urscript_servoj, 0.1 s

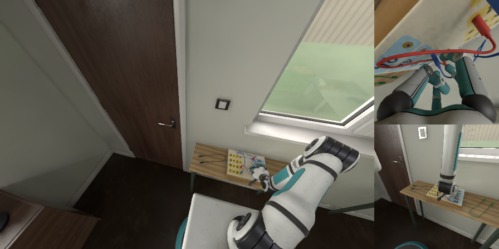R joints 36 67 116 -36 -52 -2, 544 -206 72, 76 2 -64, 64 2 76, 40, tips 0 28 100, 23 -8 146, 17 23 147, -17 23 147, -24 -7 146. Torso joints 871. Base. Camera 19 205 1017, 65 17 -74, 25 -97 0
servoj([0.6261, 1.1689, 2.0216, -0.6275, -0.9105, -0.0407])
rq_move(190)
set_thumb([0.000, 0.028, 0.100])
set_index([0.023, -0.008, 0.146])
set_middle([0.017, 0.023, 0.147])
set_ring([-0.017, 0.023, 0.147])
set_little([-0.024, -0.007, 0.146])
set_torso([0.871])
set_base([0.000, 0.000, 0.0000])

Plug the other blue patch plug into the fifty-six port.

rq_move(193)
set_middle([0.015, 0.020, 0.147])
set_ring([-0.015, 0.020, 0.147])
set_little([-0.023, -0.008, 0.146])
